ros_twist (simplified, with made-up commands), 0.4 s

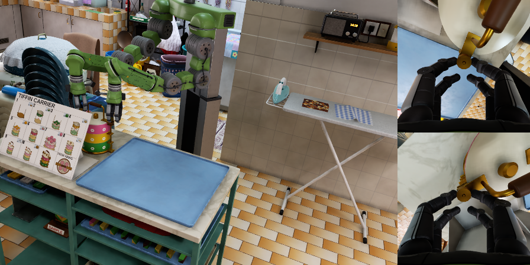R 651 22 1007, 0 0 -100, -6 100 0, 24, tips 19 -19 147, 18 21 147, -18 15 146, -18 -15 146. L 529 179 1006, 0 0 -100, -60 -80 0, 23, tips 18 19 147, 18 -19 147, -18 -14 146, -18 14 146. Base. Camera 1157 1605 1761, -56 -69 -46, -81 58 11

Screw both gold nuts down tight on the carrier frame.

right_twist: {linear: {x: -0.001, y: -0.010, z: -0.002}, angular: {x: 0.01, y: -0.01, z: -0.62}}
right_gripper: {position: 0.007}
right_thumb: {thumb_x: 0.000, thumb_y: 0.020, thumb_z: -0.010}
right_index: {index_x: 0.000, index_y: -0.029, index_z: -0.013}
right_middle: {middle_x: 0.000, middle_y: -0.026, middle_z: -0.011}
right_ring: {ring_x: 0.000, ring_y: 0.026, ring_z: -0.011}
left_twist: {linear: {x: 0.008, y: 0.006, z: -0.002}, angular: {x: 0.00, y: 0.00, z: -0.62}}
left_gripper: {position: 0.006}
left_thumb: {thumb_x: 0.000, thumb_y: -0.023, thumb_z: -0.010}
left_index: {index_x: 0.000, index_y: 0.033, index_z: -0.014}
left_middle: {middle_x: 0.000, middle_y: 0.033, middle_z: -0.015}
left_ring: {ring_x: 0.000, ring_y: -0.033, ring_z: -0.015}
cmd_vel: {linear: {x: 0.000, y: 0.000}, angular: {z: 0.000}}
